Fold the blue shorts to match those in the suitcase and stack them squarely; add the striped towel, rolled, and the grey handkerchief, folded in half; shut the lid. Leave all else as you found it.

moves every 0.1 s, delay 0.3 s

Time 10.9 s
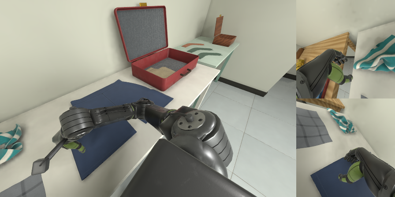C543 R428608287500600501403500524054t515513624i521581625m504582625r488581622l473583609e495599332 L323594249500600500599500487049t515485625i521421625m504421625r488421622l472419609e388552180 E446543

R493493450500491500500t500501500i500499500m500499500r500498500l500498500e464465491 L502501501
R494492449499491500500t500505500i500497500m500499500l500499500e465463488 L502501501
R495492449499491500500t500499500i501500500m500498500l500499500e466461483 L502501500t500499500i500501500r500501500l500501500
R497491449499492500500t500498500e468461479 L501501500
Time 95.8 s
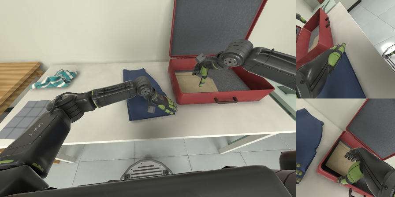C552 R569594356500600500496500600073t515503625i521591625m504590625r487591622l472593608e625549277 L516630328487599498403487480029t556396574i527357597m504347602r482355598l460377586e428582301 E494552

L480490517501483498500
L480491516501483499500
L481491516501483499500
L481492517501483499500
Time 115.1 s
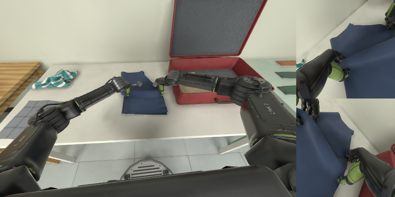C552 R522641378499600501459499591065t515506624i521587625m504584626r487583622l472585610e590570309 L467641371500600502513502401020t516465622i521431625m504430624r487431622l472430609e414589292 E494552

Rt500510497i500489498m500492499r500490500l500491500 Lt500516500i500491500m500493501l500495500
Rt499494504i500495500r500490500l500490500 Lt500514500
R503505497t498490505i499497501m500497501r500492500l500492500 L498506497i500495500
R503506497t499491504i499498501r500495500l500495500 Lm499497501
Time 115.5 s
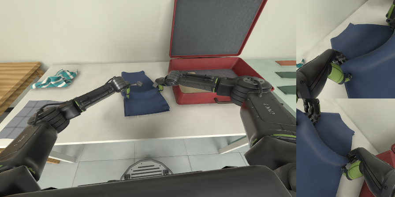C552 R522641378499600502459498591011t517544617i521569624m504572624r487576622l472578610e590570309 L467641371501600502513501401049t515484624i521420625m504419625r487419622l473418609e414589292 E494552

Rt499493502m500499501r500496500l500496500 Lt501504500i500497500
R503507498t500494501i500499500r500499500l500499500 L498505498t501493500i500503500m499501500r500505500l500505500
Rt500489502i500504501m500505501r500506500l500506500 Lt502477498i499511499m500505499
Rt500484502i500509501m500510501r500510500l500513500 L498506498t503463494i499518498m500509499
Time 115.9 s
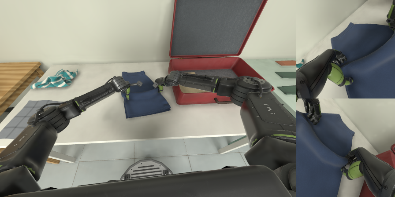C552 R522641378499600502459497591018t516536622i521569625m504568624r487567622l472568610e590570309 L467641371500600501512501401061t514493624i521417625m504417625r487418622l472416609e414589293 E494552

Rt499483502i500511501m500510501r500510500l501513499 Lt503463491i499519497m500511498r500504499l500503500
Rt499484501i500511500m500506500r500509499l501508499 Lt501480495i500514498m500510499r500507500l500508500
Rt499485501i500509500 L498505498t499500500i500508499m500507500r500509500l500510500
R502507497t499486500i500507500r500503500l500501500 Lt499507503i500505500m500505501r500509500l500509500
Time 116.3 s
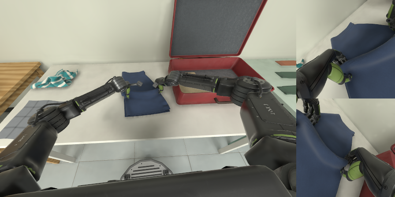C552 R522641379499600502459498591033t516526623i521572625m504575626r487573622l472577610e590570309 L467641371500600501513501401025t517466621i521428624m504424624r487423622l472421609e414589293 E494552

Rt500488500 L498506497t499508503i500503500l500506500
R502506497t500490500 Lt499507503i500501501r500504500
R502506497 Lt499507502i500500501m500501501r500503500l500502500
Rt500499501i499501501m500499500r500496500l500496500 Lt499506502r500503500l500502500
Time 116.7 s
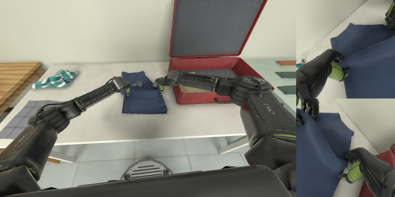C552 R522641378499600501459498591051t515514624i521581625m504579625r487580622l473582609e590570309 L467641371500600502513502401014t517462621i521435624m504432624r487433622l472432610e414589292 E494552

Rt501510500i499496500m500498499r500495500l500494500 L499507497r500503500l500502500
Rt501519499i500492500m500496499 Lt499504501
Rt502526496i500488499m500494499l500498500 Lt499504501
Rt501519497r500497500l500498500 Li500499500l500501500
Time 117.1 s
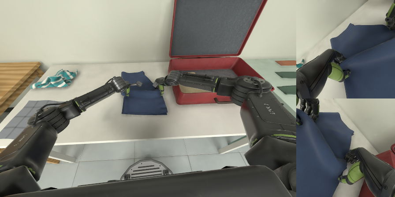C552 R522641378499600501459498591055t515510624i521581625m504579625r487578622l473580609e590570309 L467641371500600502513502401019t516468623i521435625m505433625r487436622l472435610e414589292 E494552

Rt500508499i500492499m500495500r500494500l500495500 Lt500505502i500499501
Rt500498501m500496500r500493500l500494500
Rt500496501r500494500l500494500 Lr500502499
Rt499495501i499497500r500496500l500496500 Lt499504501m500501501l500501500
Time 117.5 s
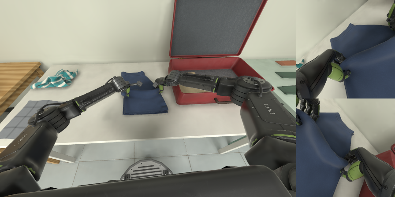C552 R522641378499600502459498591025t516533622i521574625m504573624r487574622l472575609e590570309 L467641371500600502513502401019t516468623i521435624m505433624r487437622l472436609e414589292 E494552

Rt499495502m500499501 Lr500502500
Ri500498501 Li500499500
Rt500496501r500499500l500499500 Lt500503501r500502500
Ri500497500m500499500r500498500l500498500 Ll501501500
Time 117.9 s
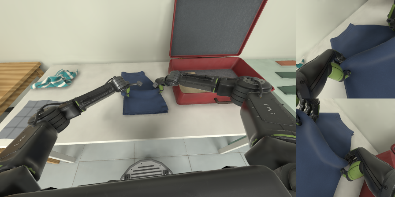C552 R522641378499600502459498591026t515529623i521572625m504569625r487566622l472568609e590570309 L467641371500600502513502401019t515469624i521435625m505434625r487439622l472437609e414589292 E494552

R502505497499502499500m500498500r500497500l500497500 Li500500501
R500503497499504498500
R498502496498506498500 Lm499502500
R496502496499506499500t500498501 Lt500502501l500501500
R495503497499505499500 Li501500500m500502500r500501500
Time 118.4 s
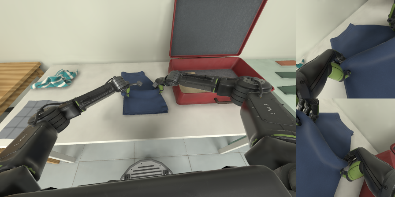C552 R522640378499600502461498592027t515527623i521571625m504567625r487563622l472565609e590570309 L467641371500600502513502401019t516469624i521436625m505434625r487440622l473438609e414589292 E494552

R495505497499504499500i500499500 Lr500502500
R496506497i500499500 Li500501500m500502500
Rt501500500
L499508496t499502500l500501500
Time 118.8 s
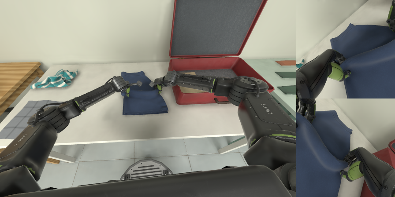C552 R520641378500600501468499595027t514526624i521569625m504567625r487563622l472565609e588571310 L466641371500600502513502401018t516468624i521436625m504435625r487441622l473439609e414589292 E494552

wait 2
Ll500499500
R499505497 L499507496t500503501i500498500m500499500r500496500l500495500
L499506496t500505501i500496500m500497500r500492500l500492500
R499504497 Lt500506501r500491500l500492500
Li501496500m500498500l500494500
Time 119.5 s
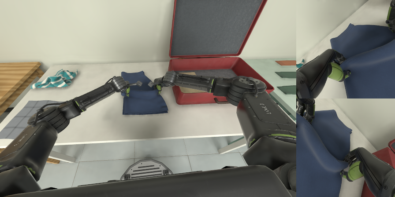C552 R520641378500600501469499595027t513525624i521568625m504567625r487563622l472565609e587571310 L466641371500600502513502401018t515469624i521437626m504435625r487441622l473440609e414589293 E494552

L498505497t499507501m500498501
Lt499507501i501496501
Lt499507501m500498501
Lt499507501
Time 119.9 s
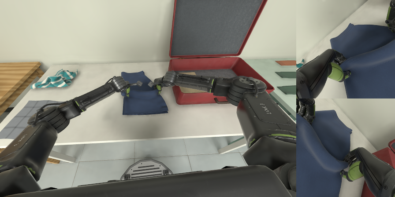C552 R520641378501600501469499595027t513526624i521568625m504567625r487563622l472565609e588571310 L467641371500600501513501401022t515471624i521434625m504433625r487432622l472430609e414589292 E494552

hold
Li500497501
Lm499498501
Li500496500
Ri500501500m500501500r500501500l500501500 L499505498t501497500i500502500m500501500r500507500l500506500
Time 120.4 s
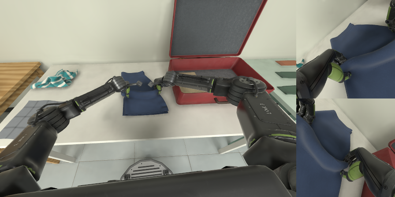C552 R520641378500600501469499595027t513526624i521568625m504567625r487563622l472565609e588571310 L467640371500600501513501401028t515475624i521433626m504432625r487432622l472430609e414589292 E494552

Rt502496500i500504500m500504500r500506500l500506501 Lt501489498i500506499m500503499
Rt502493500i500507500m500508500r500510500l500512500 L498504498t502482496i500510498m500505499
Rt501492501i500508501m500508500r500512500l500512500 Lt502483495i500510498m500505499l500503500
Rt501492501i501508501 L499504497t501492498i500506499r500502500l500503500
Rt501493501i501507501 Lt500498500i500503500r500503500l500503500
Rt501493500i501506501m500501500 Lt499501501i500502500m500502500
